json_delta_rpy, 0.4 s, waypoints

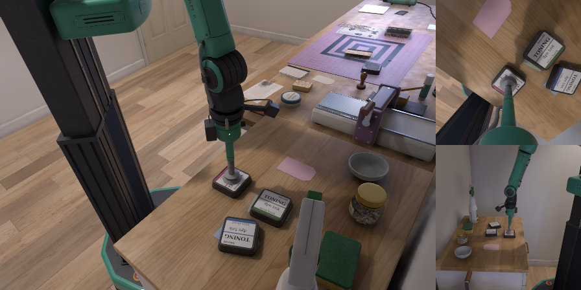R 311 -325 20, 0 0 -100, 0 -100 0, 0. Camera 281 -816 532, 1 77 -64, 99 -8 -8

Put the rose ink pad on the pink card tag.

{"arm": {"position": {"x": 19.2, "y": 3.3, "z": 49.5}}}
